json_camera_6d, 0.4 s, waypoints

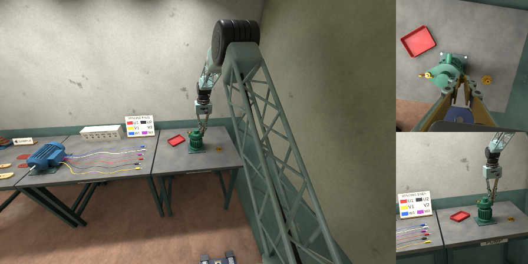R 38 -17 1075, 0 81 58, 99 -6 9, 15. Camera 803, 0 -81 -58
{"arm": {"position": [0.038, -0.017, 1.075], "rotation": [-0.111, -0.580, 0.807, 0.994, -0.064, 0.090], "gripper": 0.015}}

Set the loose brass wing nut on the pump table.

{"arm": {"position": [0.038, -0.021, 1.072], "rotation": [-0.531, -0.495, 0.688, 0.847, -0.310, 0.431], "gripper": 0.000}}
